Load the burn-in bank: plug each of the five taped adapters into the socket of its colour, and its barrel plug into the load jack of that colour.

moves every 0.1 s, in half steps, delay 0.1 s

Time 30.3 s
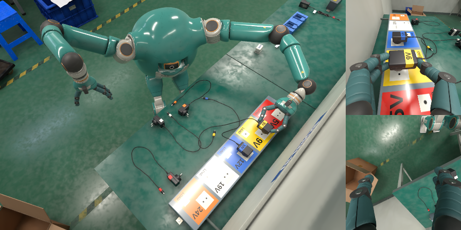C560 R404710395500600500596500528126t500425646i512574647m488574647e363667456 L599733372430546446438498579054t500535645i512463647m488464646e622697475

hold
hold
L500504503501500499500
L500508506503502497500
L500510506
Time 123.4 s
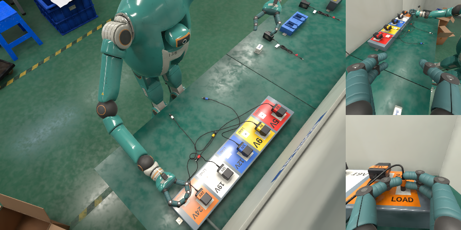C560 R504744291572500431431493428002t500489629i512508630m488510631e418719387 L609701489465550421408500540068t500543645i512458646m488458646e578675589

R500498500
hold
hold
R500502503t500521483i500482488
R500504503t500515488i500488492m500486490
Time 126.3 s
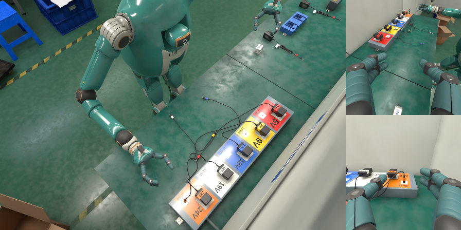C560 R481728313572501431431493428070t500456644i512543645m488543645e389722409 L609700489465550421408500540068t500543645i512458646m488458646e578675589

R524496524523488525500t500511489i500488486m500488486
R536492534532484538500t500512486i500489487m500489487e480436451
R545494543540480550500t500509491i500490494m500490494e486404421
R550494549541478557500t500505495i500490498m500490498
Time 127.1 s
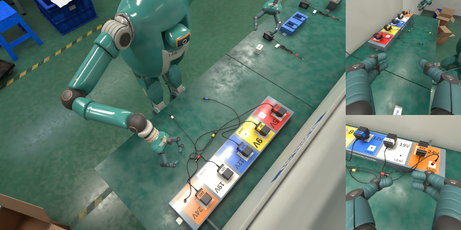C560 R498726330560573468459494409033t500472629i512523631m488522631e393690382 L609700489465550421408500540068t500543645i512458646m488458646e578675589

R555502552513456556500t500506499i500498499m500498499e619484444
R558506555502448552500t500499500i500499500m500499500e620488457
R561508558491440546500t500500499i500498499m500498499
R559510560484436536500t500506497i500493497m500493497
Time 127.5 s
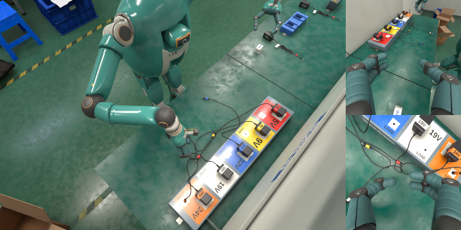C560 R509727341536593488491491401024t500478629i512519630m488519630e417686370 L609700489465550421408500540068t500543645i512458646m488458646e578675589

R556516560480434529500t500501500i500500501m500499500
R556520560476432521500t500502501i500502501m500502501
R557526557477432516500
R550544541480446510500
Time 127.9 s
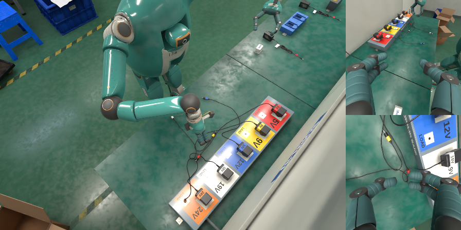C560 R523731356519597487549479416021t500479629i512518630m488518630e436686367 L609700489465550421408500540068t500543645i512458646m488458646e578675589

R540566520486464505500
R527566506493482501500
R514552495497494500500
R506530495
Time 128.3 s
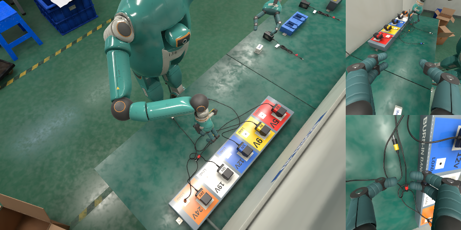C560 R530742360518597482569474432022t500480629i512519630m488519630e444691369 L609700489465550421408500540068t500543645i512458646m488458646e578675589

R501512499
hold
hold
hold
R507518496
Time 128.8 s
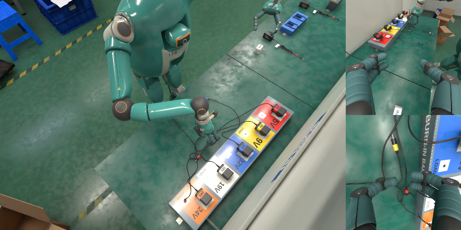C560 R531746360518597482569474432022t500480629i512519630m488519631e445692370 L609700489465550421408500540068t500543645i512458646m488458646e578675589

R513536491
R516542491
R515538492e514524509
R509534495
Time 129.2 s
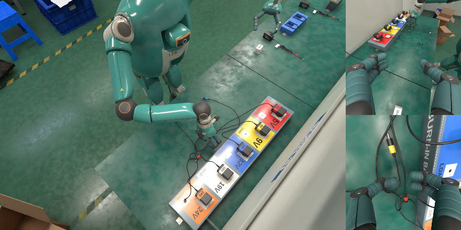C560 R533753358518597482569474432022t500480629i512519630m488519631e447695371 L609700489465550421408500540068t500543645i512458646m488458646e578675589

R504524496
R503510497
hold
hold
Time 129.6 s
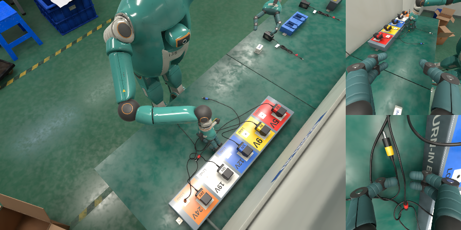C560 R535758357518597482569474432022t500480629i512519630m488519631e449698372 L609700489465550421408500540068t500543645i512458646m488458646e578675589

hold
Rt500505500i500495500m500495500
hold
Ri500495500m500495500
Rt500503500i500495500m500495500
Ri500495500m500495500
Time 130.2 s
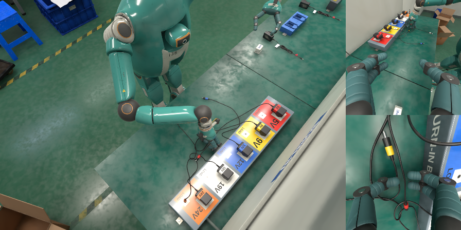C560 R535758357518597482569474432013t500484629i512515631m488515631e449698372 L609700489465550421408500540068t500543645i512458646m488458646e578675589

Rt500503500i500495500m500495500
Rt500503500i500495500m500495500
Rt500504500i500495500m500495500
Rt500504500i500495500m500495500
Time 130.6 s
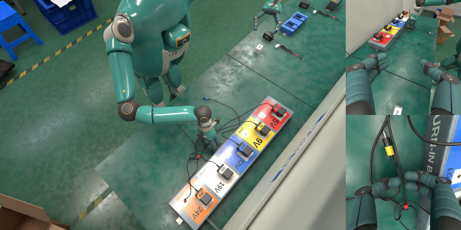C560 R535758357518597482569474432006t500487629i512510631m488510631e449698372 L609700489465550421408500540068t500543645i512458646m488458646e578675589

Rt500504500i500495500m500495500
Rt500504500i500495500m500495500
Rt500505500i500494500m500494500
Rt500502499i500498499m500498499
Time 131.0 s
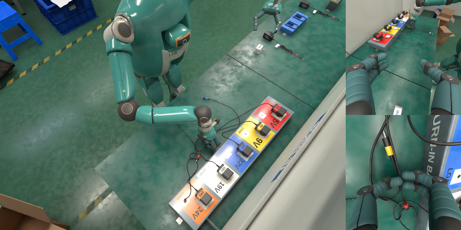C560 R535758357518597482569474432000t500490630i512505631m488505632e449698372 L609700489465550421408500540068t500543645i512458646m488458646e578675589

Rt500505497i500496497m500495497
Rt500507495i500494496m500493496
Rm500493496
Rt500507496
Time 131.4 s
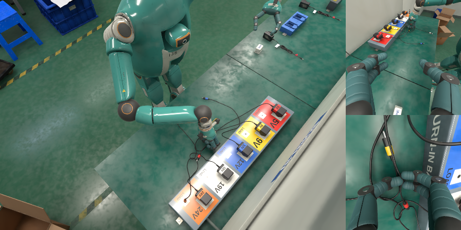C560 R535758357518597482569474432000t500491630i512504631m488504632e449698372 L609700489465550421408500540068t500543645i512458646m488458646e578675589

R500502500
hold
R500504500
hold
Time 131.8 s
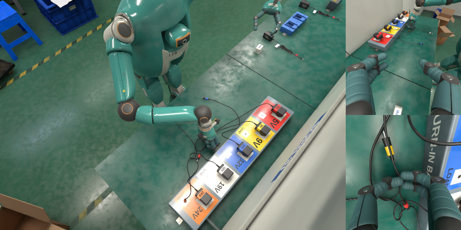C560 R535758357518597482569474432000t500492630i512503631m488503631e449698372 L609700489465550421408500540068t500543645i512458646m488458646e578675589

hold
hold
hold
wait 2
R498474504501500501500
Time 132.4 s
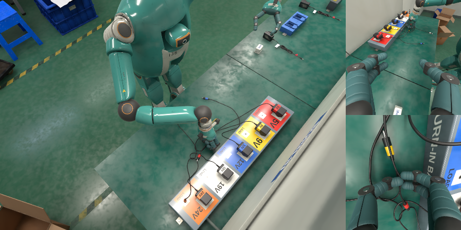C560 R535759357518597482569474432000t500492630i512503631m488503631e449698372 L609700489465550421408500540068t500543645i512458646m488458646e578675589

R497448508504502504500
R495430510507504507500
R494424514508504509500
R493422519508506509500
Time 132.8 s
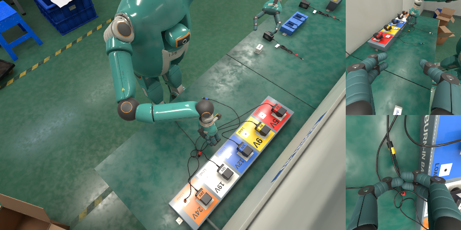C560 R534749359515598484569478431000t500492630i512503631m488503631e450694371 L609700489465550421408500540068t500543645i512458646m488458646e578675589

R493428528510512508500
R492446551510526508500e517490501
R491468570510540508500e521504505
R490488584511548506500e520496504
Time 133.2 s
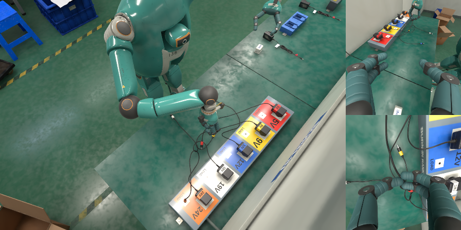C560 R532733368507599490558488420000t500492630i512503631m488503631e453688369 L609700489465550421408500540068t500543645i512458646m488458646e578675589

R491498589510550505500e516486499
R490500590511552503500e517484501
R488506589511552503500e516486499
R492514577510550502500e515500505
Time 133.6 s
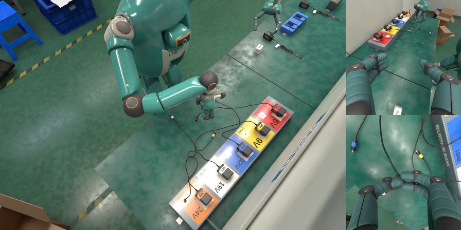C560 R530732386502600495529494404000t500492630i512503631m488503631e457686370 L609700489465550421408500540068t500543645i512458646m488458646e578675589

R497530565508546500500
R504546540506536500500
R508558517503524500500
R511560506503518500500
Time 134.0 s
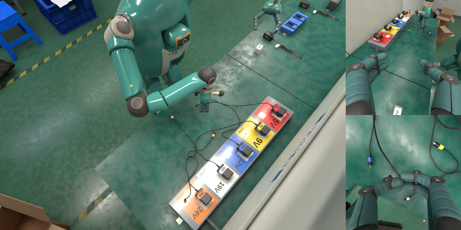C560 R529738400500600499496499400000t500492630i512503631m488503631e460689372 L609700489465550421408500540068t500543645i512458646m488458646e578675589

R513556502501514499500
R518548500501510499500
R523542498500506500500
R524536500
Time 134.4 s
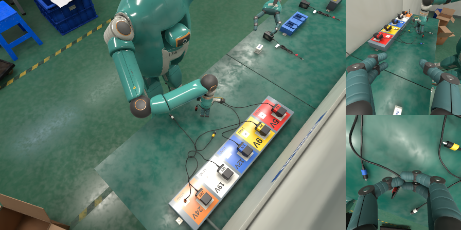C560 R532751400500600500484500401000t500492630i512503631m488503631e461696375 L609700489465550421408500540068t500543645i512458646m488458646e578675589

R526532498
R526530498
R523526498
R513514499499500499500
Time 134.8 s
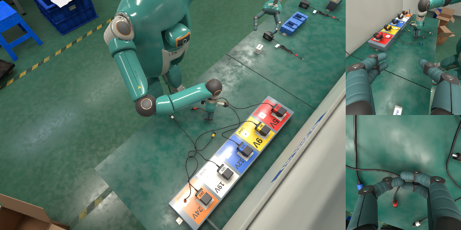C560 R538759400499600500484500401000t500492630i512503631m488503631e466699378 L609700489465550421408500540068t500543645i512458646m488458646e578675589

hold
hold
hold
hold
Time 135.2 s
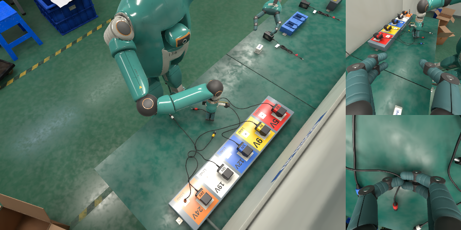C560 R539760400500600500484500401000t500492630i512503631m488503631e467699379 L609700489465550421408500540068t500543645i512458646m488458646e578675589

hold
Rt500502497i500500498m500500498
Rt500494499i500510499m500509499
Rt500487500i500517500m500517500
Rt500486501i500517501m500518501
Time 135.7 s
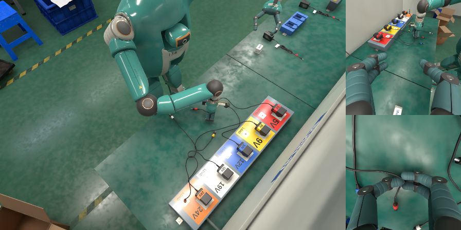C560 R539760400500600500483500401000t500490629i512507630m488506630e467699378 L609700489465550421408500540068t500543645i512458646m488458646e578675589

Ri500514501m500515501
Rt500496500i500506500m500506500
Rt500499500i500501500m500501500
hold
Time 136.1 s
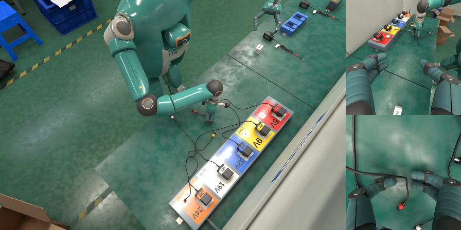C560 R539760400500600500483500401026t500478629i512522631m488522631e467699378 L609700489465550421408500540068t500543645i512458646m488458646e578675589

hold
Rm500499500
R487496504
R473492506
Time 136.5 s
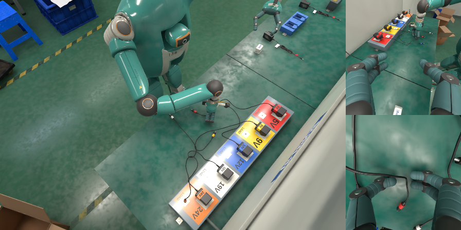C560 R539760400500600500484500401025t500478629i512521631m488521631e467699378 L609700489465550421408500540068t500543645i512458646m488458646e578675589

R464484508
R461478514
R461472519501498501500
R461466522501496501500
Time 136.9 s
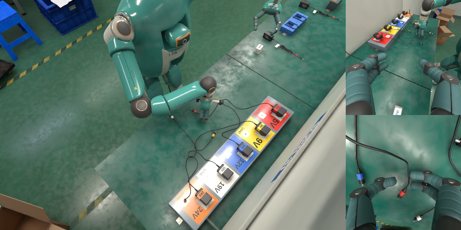C560 R531756403500600500484500401025t500478630i512521631m488521631e461698376 L609700489465550421408500540068t500543645i512458646m488458646e578675589

R462464524500496500500
R462464524500496500500
R469470520
R477476516501498501500
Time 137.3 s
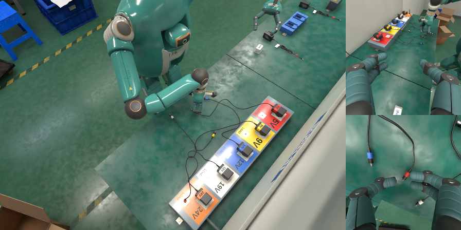C560 R524749407501600500487500401025t500478630i512521631m488521631e456696373 L609700489465550421408500540068t500543645i512458646m488458646e578675589

R487488509501498501500
R496496501
hold
hold
hold
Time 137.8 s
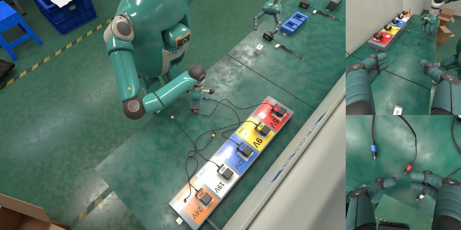C560 R520746409500600500488500401025t500478630i512521631m488521631e455695372 L609700489465550421408500540068t500543645i512458646m488458646e578675589

R500504497500510500500e500510503
R502508493500524500500e498514504
R503512489500536500500e496514504
R504512486500544500500e494514505
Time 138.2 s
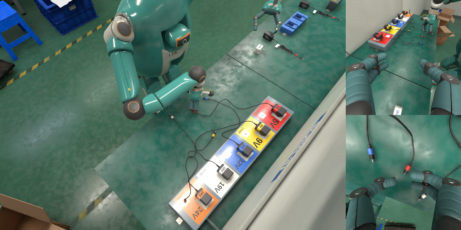C560 R520747408500600500479500402025t500478630i512521631m488521631e455696373 L609700489465550421408500540068t500543645i512458646m488458646e578675589

R504516486500550500500
R504518486500550500500
R504520486500544500500
R502526487500536500500
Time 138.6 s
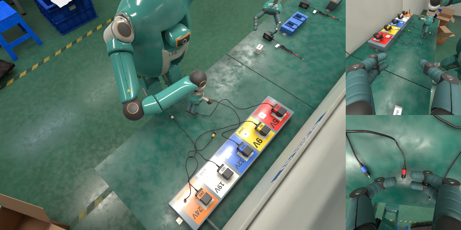C560 R521751405500600500442500418025t500478630i512521631m488521631e453700374 L609700489465550421408500540068t500543645i512458646m488458646e578675589

R502536493500522500500
R499544499
R500538500
R500528500
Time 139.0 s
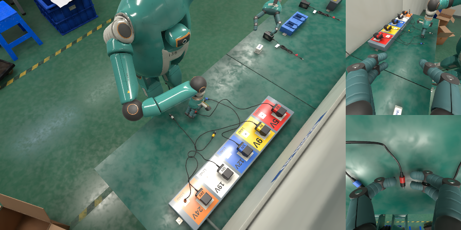C560 R521759404499600500432500427025t500478630i512521631m488521631e452704376 L609700489465550421408500540068t500543645i512458646m488458646e578675589

R500516500
R500510500
hold
hold
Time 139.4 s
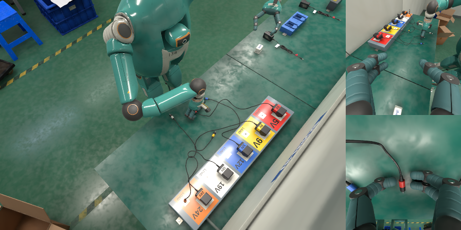C560 R521761403500600499432499427025t500478629i512520630m488520630e451705376 L609700489465550421408500540068t500543645i512458646m488458646e578675589

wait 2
R501504501t500504501i500496501m500496501
R501502501
Rt500504500i500495500m500496500
Rt500503500i500495500m500495500
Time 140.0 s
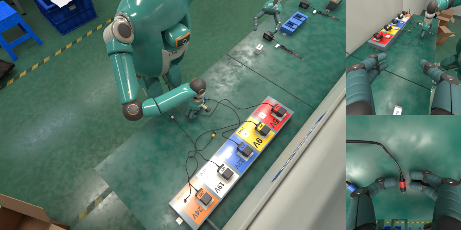C560 R522761404500600500432499427020t500481630i512518631m488518630e452705376 L609700489465550421408500540068t500543645i512458646m488458646e578675589

Rt500503500i500495500m500495500
Rt500503500i500495500
Rt500503500i500495500m500496500
Rt500503500i500495500m500496500
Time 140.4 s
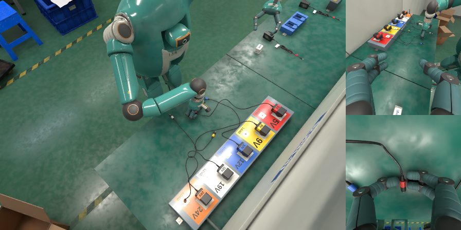C560 R522761404500600500432500427012t500484629i512513630m488513630e452705376 L609700489465550421408500540068t500543645i512458646m488458646e578675589

Rt500504500i500495500m500496500
Rt500499500i500495500m500501500
Rt500501499i500500499m500499499
Rt500504498i500497498m500497499
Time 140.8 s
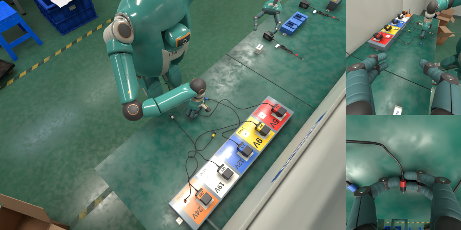C560 R522761404500600500432500427007t500486630i512509631m488511630e452705376 L609700489465550421408500540068t500543645i512458646m488458646e578675589

R500500500t500507497i500496498m500494498
R499478501t500512493i500491495m500490495
R500450500t500516489i500487492m500486492
R504428499499500499500t500517489i500487492m500486492
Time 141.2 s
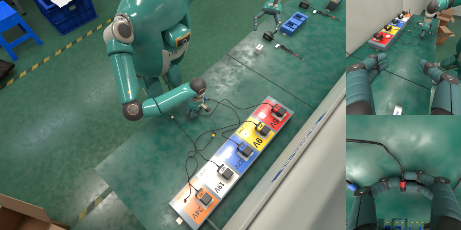C560 R521760404500600500432500427005t500487629i512508630m488510630e452704376 L609700489465550421408500540068t500543645i512458646m488458646e578675589

R511418501495500494500i500487492e518456484
R537418499482502484500e533444483
R564424499470502473500e549450491
R584432500464500466500
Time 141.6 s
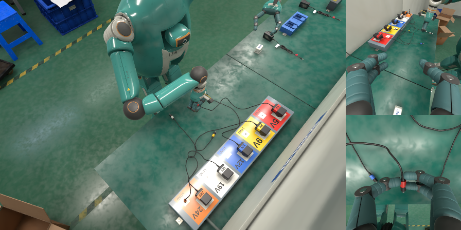C560 R526742403507600493431499427004t500488628i512508630m488510630e456695373 L609700489465550421408500540068t500543645i512458646m488458646e578675589

R594438499458498460500
R596448496457498458500
R596458496457500458500e561466517
R598472498457498458500e564456520
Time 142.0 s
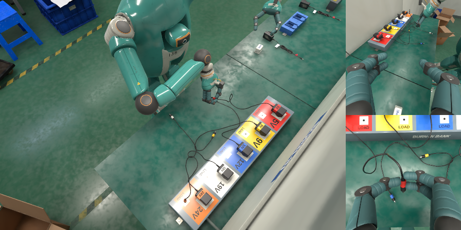C560 R543729402530590467431497428004t500488628i512508630m488510630e470688375 L609700489465550421408500540068t500543645i512458646m488458646e578675589

R595486498457498458500e565454525
R582504496462498464500e561464529
R570512496469498469500e558466531
R565518498472498472500e571440546
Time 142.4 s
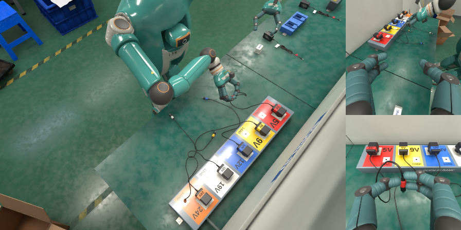C560 R567724401556557440430494428004t500488628i512508630m488510630e484679380 L609700489465550421408500540068t500543645i512458646m488458646e578675589

R564524496472498474500e591416571
R567526491470498473500e596430597
R569532487470500473500e585476609
R575528478470500473500e568518608
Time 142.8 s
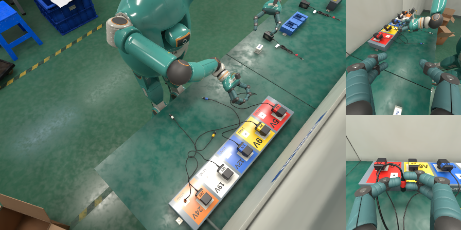C560 R583727400567528432430493428004t500488628i512508630m488510630e503665396 L609700489465550421408500540068t500543645i512458646m488458646e578675589

R577530471473498476500e547552597
R567528467484498485500e524558565
R550526463495500494500e505552533
R526534472e499546517
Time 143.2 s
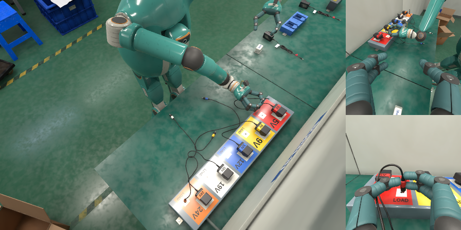C560 R600731395572501430430492429004t500488628i512508630m488510630e514673416 L609700489465550421408500540068t500543645i512458646m488458646e578674589

R506540486e497538511
R499530496
hold
hold
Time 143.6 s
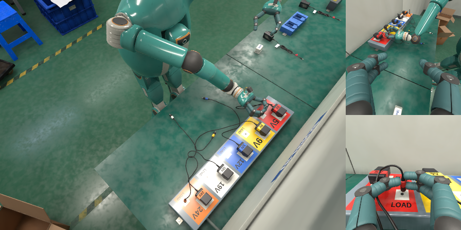C560 R603737391571501430430492429004t500488628i512508630m488510630e513681419 L609700489465550421408500540068t500543645i512458646m488458646e578675589

hold
hold
hold
hold
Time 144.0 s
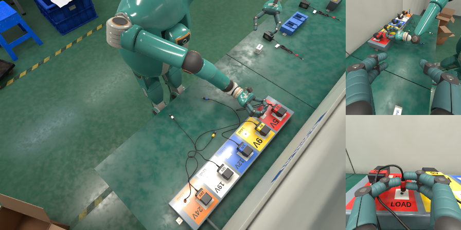C560 R603737391571501430430492429004t500488628i512508630m488510630e513681419 L609700489465550421408500540068t500543645i512458646m488458646e578675589

hold
R500494500503500500500
R500486500507500502500
R501486499510500502500
R503494500508500500500
